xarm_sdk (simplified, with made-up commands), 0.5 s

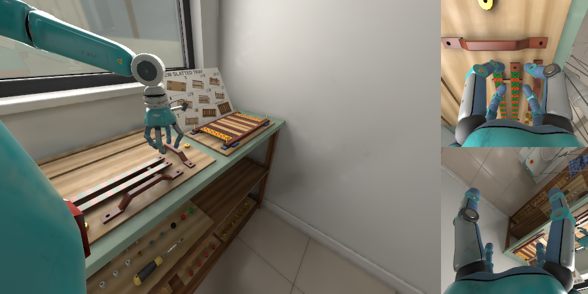R 444 -61 395, 0 0 -100, 0 100 0, 126, tips 0 -73 123, 72 0 123, 0 72 123, -72 0 123. L 326 457 88, -1 0 -100, 71 -70 -1, 46, tips 0 30 123, 30 0 123, 0 -30 123, -30 0 123. Base. Head 42 32. Camera 143 60 331, 63 57 -53, 67 -74 0
right.set_servo_cartesian([444.1, -61.2, 394.5, 180.0, -0.1, 180.0])
right.set_gripper_position(850)
right.move_thumb(0.0, -72.6, 123.2)
right.move_index(72.4, 0.0, 123.3)
right.move_middle(0.0, 72.4, 123.3)
right.move_ring(-72.4, 0.0, 123.3)
left.set_servo_cartesian([325.6, 456.6, 87.6, -179.5, 0.4, 45.3])
left.set_gripper_position(310)
left.move_thumb(0.0, 29.5, 122.9)
left.move_index(29.9, 0.0, 123.5)
left.move_middle(0.0, -29.9, 123.4)
left.move_ring(-29.8, 0.0, 123.5)
base.move(0.0, 0.0, 0.0)
head.move(41.9, 31.9)

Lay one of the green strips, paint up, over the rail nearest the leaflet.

right.set_servo_cartesian([443.1, -61.1, 394.8, 180.0, 0.0, 180.0])
left.set_servo_cartesian([324.9, 456.5, 87.9, -179.5, 0.4, 45.3])
left.set_gripper_position(309)
left.move_thumb(0.0, 30.2, 123.2)
left.move_index(30.6, 0.0, 123.5)
left.move_middle(0.0, -30.5, 123.4)
left.move_ring(-29.7, 0.0, 123.5)
base.move(-70.2, 0.0, 0.0)
